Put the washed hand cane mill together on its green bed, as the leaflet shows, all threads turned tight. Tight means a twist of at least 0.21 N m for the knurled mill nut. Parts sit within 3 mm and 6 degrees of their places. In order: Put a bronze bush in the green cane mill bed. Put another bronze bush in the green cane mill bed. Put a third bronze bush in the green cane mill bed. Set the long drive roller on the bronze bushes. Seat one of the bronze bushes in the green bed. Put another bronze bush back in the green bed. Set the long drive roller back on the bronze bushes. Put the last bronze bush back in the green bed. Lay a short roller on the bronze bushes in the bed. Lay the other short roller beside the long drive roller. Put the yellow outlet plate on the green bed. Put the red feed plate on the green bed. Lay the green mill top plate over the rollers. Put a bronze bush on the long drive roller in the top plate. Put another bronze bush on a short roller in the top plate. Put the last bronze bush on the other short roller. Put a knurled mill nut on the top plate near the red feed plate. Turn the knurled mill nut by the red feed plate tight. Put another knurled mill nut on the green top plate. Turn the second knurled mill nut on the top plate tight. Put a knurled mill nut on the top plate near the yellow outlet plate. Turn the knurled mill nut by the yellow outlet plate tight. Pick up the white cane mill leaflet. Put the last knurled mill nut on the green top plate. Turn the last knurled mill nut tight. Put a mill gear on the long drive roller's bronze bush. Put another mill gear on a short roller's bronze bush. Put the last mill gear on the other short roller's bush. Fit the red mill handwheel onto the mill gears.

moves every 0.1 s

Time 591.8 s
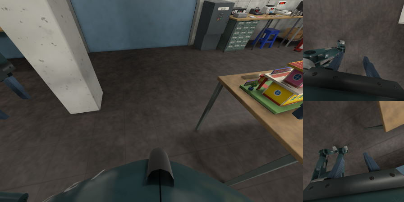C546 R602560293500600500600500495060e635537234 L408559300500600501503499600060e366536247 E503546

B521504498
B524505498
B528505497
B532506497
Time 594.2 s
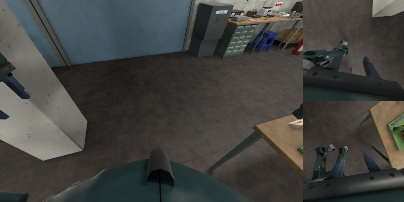C546 R602560293500600500600500495060e635537234 L408559300500600501503499600060e366536247 E503546

B575514493
B575515492
B576515492
B576515493
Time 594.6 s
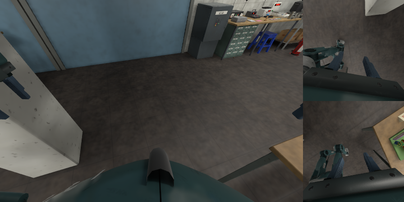C546 R602560293500600500600500495060e635537234 L408559300500600500503500600060e366536247 E503546

B576514493
B575514493
B575514493
B574515493
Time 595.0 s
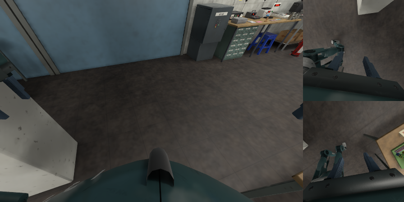C546 R602560293500600500600500495060e635537234 L408559300500600501503499600060e366536247 E503546

B572514493
B571514493
B571514493
B569513493
